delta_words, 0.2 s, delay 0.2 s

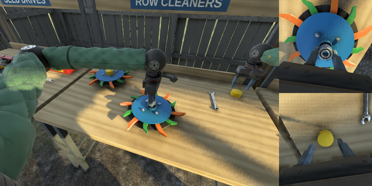R 608 453 620, 0 100 0, -95 0 32, 70. L 58 419 458, 0 100 0, -32 0 -95, 39. Base. Camera 518, 0 63 78, 100 0 0

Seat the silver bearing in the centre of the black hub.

R left 1 down 17 near 2 L right 2 down 8 close 10 B500500500
